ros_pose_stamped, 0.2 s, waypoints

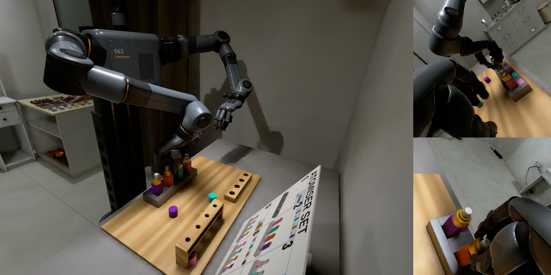R 444 -108 101, 0 0 -100, -74 -67 0, 21, tips 17 28 123, 25 66 125, 6 65 124, -13 40 65. L 446 195 182, 5 -33 -94, -12 93 -34, 36, tips 17 -20 123, 26 -73 125, 6 -72 124, -13 -40 67. Camera 925 -482 493, -58 70 -40, 76 65 4
right_pose: {position: {x: 0.4443, y: -0.1079, z: 0.1012}, orientation: {x: -0.915, y: 0.404, z: 0.000, w: 0.001}}
right_gripper: {position: 0.0211}
right_thumb: {thumb_x: 0.0169, thumb_y: 0.0280, thumb_z: 0.1233}
right_index: {index_x: 0.0253, index_y: 0.0664, index_z: 0.1246}
right_middle: {middle_x: 0.0056, middle_y: 0.0649, middle_z: 0.1243}
right_ring: {ring_x: -0.0131, ring_y: 0.0404, ring_z: 0.0655}
left_pose: {position: {x: 0.4461, y: 0.1948, z: 0.1819}, orientation: {x: -0.062, y: 0.983, z: -0.171, w: 0.014}}
left_gripper: {position: 0.0356}
left_thumb: {thumb_x: 0.0169, thumb_y: -0.0203, thumb_z: 0.1232}
left_index: {index_x: 0.0259, index_y: -0.0727, index_z: 0.1248}
left_middle: {middle_x: 0.0056, middle_y: -0.0722, middle_z: 0.1241}
left_ring: {ring_x: -0.0131, ring_y: -0.0402, ring_z: 0.0665}

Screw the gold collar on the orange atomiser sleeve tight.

right_pose: {position: {x: 0.4444, y: -0.1082, z: 0.1010}, orientation: {x: -0.915, y: 0.404, z: 0.000, w: 0.000}}
right_gripper: {position: 0.0054}
right_thumb: {thumb_x: 0.0177, thumb_y: 0.0389, thumb_z: 0.1208}
right_index: {index_x: 0.0252, index_y: 0.0624, index_z: 0.1233}
right_middle: {middle_x: 0.0056, middle_y: 0.0603, middle_z: 0.1226}
right_ring: {ring_x: -0.0132, ring_y: 0.0404, ring_z: 0.0614}
left_pose: {position: {x: 0.4457, y: 0.1940, z: 0.1818}, orientation: {x: -0.059, y: 0.984, z: -0.170, w: 0.014}}
left_gripper: {position: 0.0353}
left_thumb: {thumb_x: 0.0170, thumb_y: -0.0203, thumb_z: 0.1232}
left_index: {index_x: 0.0257, index_y: -0.0726, index_z: 0.1247}
left_middle: {middle_x: 0.0056, middle_y: -0.0706, middle_z: 0.1240}
left_ring: {ring_x: -0.0132, ring_y: -0.0402, ring_z: 0.0666}
